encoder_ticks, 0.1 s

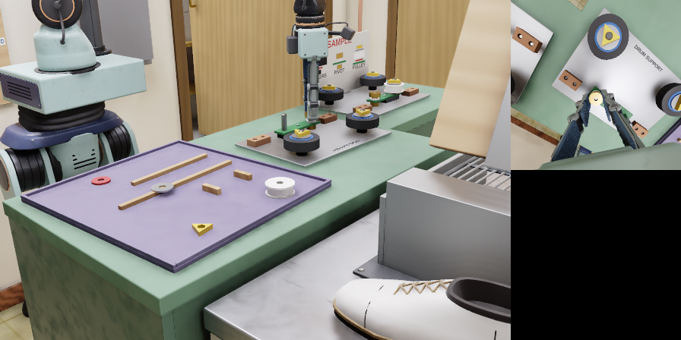R joints -60 49 -33 87 31 53 146, 471 349 55, 1 0 -100, 78 -63 0, 26. Torso joints 428. Base. Camera 1318 -659 417, -67 65 -36, 71 71 -4
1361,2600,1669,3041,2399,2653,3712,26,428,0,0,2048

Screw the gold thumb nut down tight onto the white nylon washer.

1357,2599,1667,3042,2400,2653,3721,0,428,0,0,2048
